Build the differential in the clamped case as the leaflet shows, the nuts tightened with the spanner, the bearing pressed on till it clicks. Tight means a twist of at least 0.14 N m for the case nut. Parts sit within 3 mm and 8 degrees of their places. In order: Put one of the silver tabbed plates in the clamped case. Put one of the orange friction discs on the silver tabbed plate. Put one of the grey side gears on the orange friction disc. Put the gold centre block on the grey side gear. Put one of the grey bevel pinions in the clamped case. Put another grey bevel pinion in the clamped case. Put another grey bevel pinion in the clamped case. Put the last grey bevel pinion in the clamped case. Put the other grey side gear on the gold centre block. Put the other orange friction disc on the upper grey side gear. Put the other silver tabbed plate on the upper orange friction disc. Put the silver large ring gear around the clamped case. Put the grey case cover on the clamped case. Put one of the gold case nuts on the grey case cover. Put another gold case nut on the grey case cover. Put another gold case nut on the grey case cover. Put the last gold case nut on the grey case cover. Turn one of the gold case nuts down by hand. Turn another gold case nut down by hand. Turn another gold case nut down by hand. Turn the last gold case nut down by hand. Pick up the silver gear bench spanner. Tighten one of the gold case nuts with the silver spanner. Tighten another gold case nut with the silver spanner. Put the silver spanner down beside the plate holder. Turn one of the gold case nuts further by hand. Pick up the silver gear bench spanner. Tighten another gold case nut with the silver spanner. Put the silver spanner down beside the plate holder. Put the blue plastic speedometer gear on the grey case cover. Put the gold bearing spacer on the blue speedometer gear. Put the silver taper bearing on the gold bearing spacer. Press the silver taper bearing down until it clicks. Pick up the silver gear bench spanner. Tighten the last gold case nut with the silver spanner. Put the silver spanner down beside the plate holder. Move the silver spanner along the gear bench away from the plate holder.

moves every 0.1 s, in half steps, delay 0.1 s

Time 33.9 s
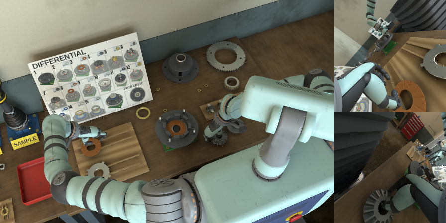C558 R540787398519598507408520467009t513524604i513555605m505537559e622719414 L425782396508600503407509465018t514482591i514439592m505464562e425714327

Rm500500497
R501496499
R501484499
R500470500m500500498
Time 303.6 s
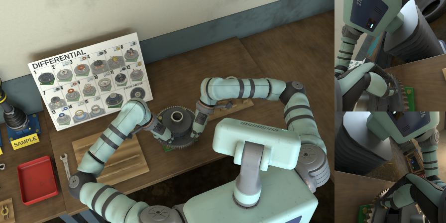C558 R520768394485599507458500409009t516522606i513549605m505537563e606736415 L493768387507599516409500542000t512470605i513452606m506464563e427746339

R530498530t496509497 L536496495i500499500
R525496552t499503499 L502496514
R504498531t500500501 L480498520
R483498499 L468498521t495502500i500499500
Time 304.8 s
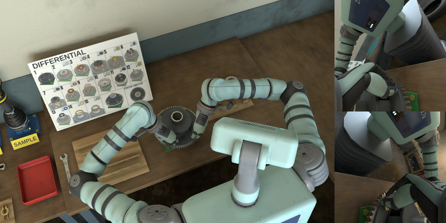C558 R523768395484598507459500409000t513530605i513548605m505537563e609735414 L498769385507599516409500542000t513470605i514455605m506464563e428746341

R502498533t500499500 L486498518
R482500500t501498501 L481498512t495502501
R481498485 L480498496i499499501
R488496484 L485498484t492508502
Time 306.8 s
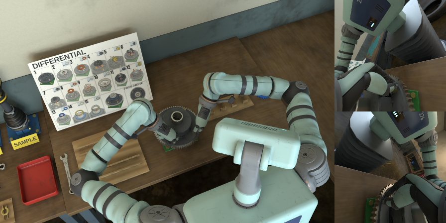C558 R523769399484599507459500409000t513530605i515542604m505537563e608735415 L495768387507599515409500542000t514467604i513451606m506464563e428746340

R499496474i498507502 L511498474t497504501
R509496474i498509502 L537496472t500501500
R503496468i499504501 L534496481t501499500
R495496464i500501500
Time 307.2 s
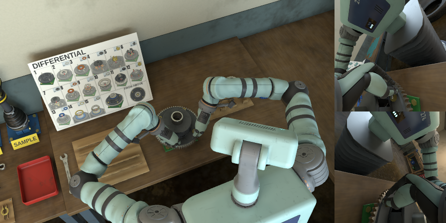C558 R523768394484598507459500409001t513530605i513549606m505537563e608735415 L499768383507598516409500542000t512471605i513451606m506464563e428747340

R493498477i500499500 Lt501499500
R496498490 L499498499
hold
hold
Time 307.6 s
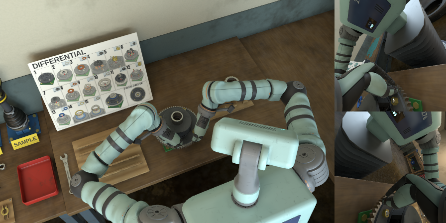C558 R522768391484599507458500409000t513530605i513549606m505537563e607736415 L499768383507599516409500542000t513470605i513451606m506464563e428747340

hold
R503484497 L500484494
R504468499500504500500 L499472496500496500500
R498460513499520499500 L491472508497480500500
R491460529497538497500 L485480519496462501500
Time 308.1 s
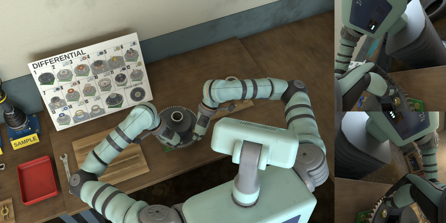C558 R522764391485599507456500410000t513530605i513549606m505537563e608732415 L499765383507599516408500539000t513470605i513451606m506464563e427744340

R485462543496552496500 L480488529496448501500
R480466550496562496500 L475494535493440501500
R479478554495564497500 L474498537492436500500e491500484
R479488554495564497500 L475498538494436500500
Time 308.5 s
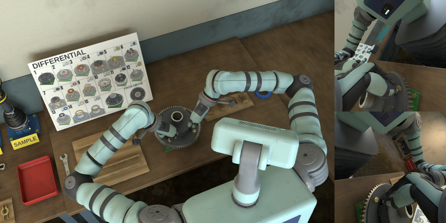C558 R519757401492599509424500436000t513530605i513549606m505537563e610725416 L494763390500599512400500500000t513470605i513451606m506464563e424742336

R480494556493566498500 L475498538496436498500
R480496556494566500500 L475498538496436496500
R480500556496566498500 L475498541496436496500
R481504557493566498500 L476498543495436497500i499494501
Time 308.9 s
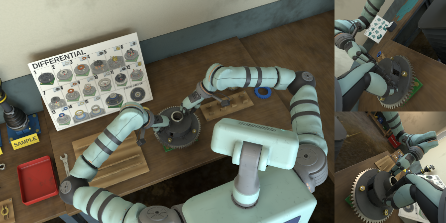C558 R514756413498600507402499480000t513530605i513549606m505537563e609721416 L488763398499600507412502453000t513470605i514457604m506464563e422740333

R481514557494566500500 L478498541495436497500i499493502
R481526554496562501500 L478500538495438497500i499496501e502496509
R484534542496554501500 L480504531496444498500i500499500
R488538529496542501500 L485510522497456497500i500501499
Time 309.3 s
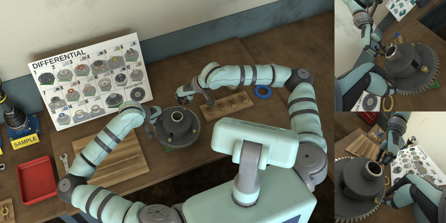C558 R510761426500600501404500527000t513530605i513549606m505537563e605720416 L482764407499600501443501418000t513470605i513450606m506464563e422738335

R494534514499524501500 L494518511499474499500
R497528503 L501522501500490500500i500501500
R500516497503502500500 L503514497
hold
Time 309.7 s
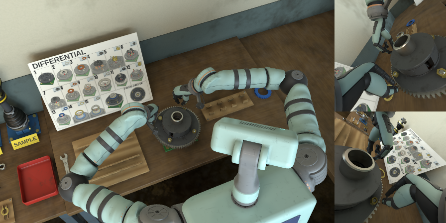C558 R508768429500600500409500542000t513530605i513549606m505537563e603723417 L481768409500600500458500409000t513470605i513451605m506464563e422740335

R500498497500500500500 L501498499500500500500
L501496499
R501498499
hold
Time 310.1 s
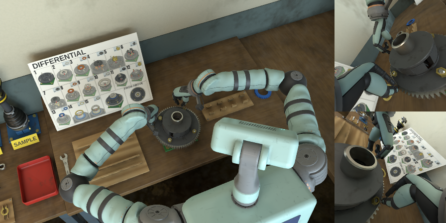C558 R508769429500600500409500542000t513530605i513549606m505537563e603724417 L481769409501600500458500409000t513470605i513452606m506464563e422740335

hold
hold
R508496479 L517496507
R518496463 L533496516
R526496466 L533496524
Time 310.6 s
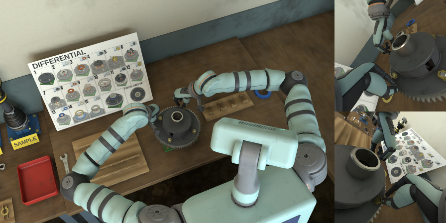C558 R509768425500600500409500542000t510533604i513549606m505537563e605723416 L484769411500600500458500409000t512470605i514454605m506464563e424740338

R531498475 L525496528
R537496478t505496501 L525496531i499496501
R536496484 L520496528t505495499
R520498501t501500500 L501496513
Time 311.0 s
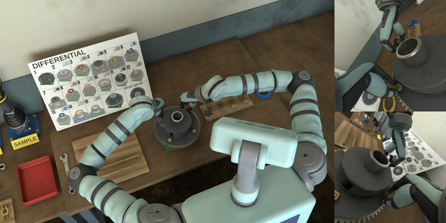C558 R516768422500600501409499542005t513530605i512558608m505537563e612722415 L487769418500600500458500409002t508473605i513453605m506464563e428740344

R499498517i502489498 L481496490t508494498i500498500
R466498522i501491497 L472498460i500499500
R442496519i500497499 L476498443t500501500
R463498501i500501500 L495498464t498502501i500501500
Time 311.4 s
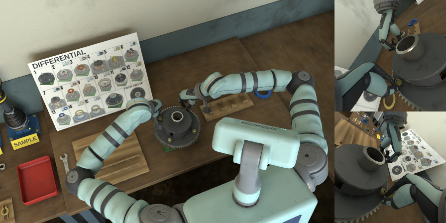C558 R510768426500600500409500542000t513530605i514546605m505537563e606723416 L483768412500600500458501409000t515468604i513451605m506464563e424740337

R500498482 L517498498
R524498476t501500500 L527498521
R535496476 L528496528i500497501
R538496477t506497501 L527494530i499495501
